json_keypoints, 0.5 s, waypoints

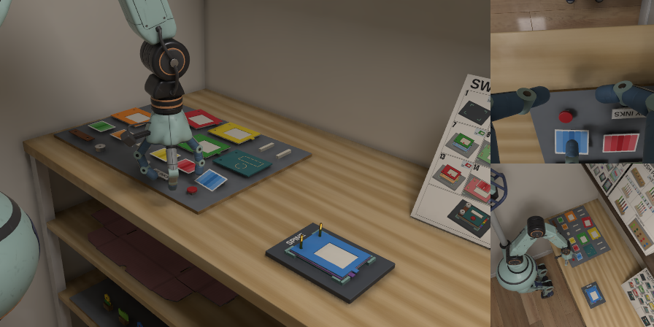R 334 -89 54, 0 -1 -100, 53 85 -1, 79, tips 0 -35 137, 31 18 137, -61 35 147. Base. Camera -264 -878 580, 64 62 -44, 70 -71 2
{"arm": {"points": [333.9, -87.2, 173.9, 307.2, -130.3, 54.5, 360.0, -46.9, 53.4], "thumb": [0.0, -35.2, 136.7], "index": [31.3, 18.1, 137.4], "middle": [-61.4, 35.2, 146.6]}, "base": [0.0, 0.0, 0.000]}

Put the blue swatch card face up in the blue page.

{"arm": {"points": [336.2, -88.4, 142.5, 309.9, -130.6, 22.6, 362.9, -47.0, 22.4], "thumb": [0.0, -35.1, 137.1], "index": [31.0, 18.0, 137.5], "middle": [-61.7, 35.0, 146.3]}}
